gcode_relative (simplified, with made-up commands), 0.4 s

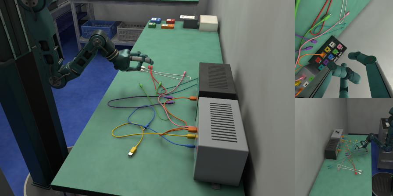R 466 161 1005, 83 50 -26, 15 25 96, 32, tips 0 29 106, 19 11 152, -19 11 152. Base. Camera 784 -786 1488, -27 79 -56, 95 32 -1

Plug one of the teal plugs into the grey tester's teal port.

M100 (base) 0.0 0.0 8.3
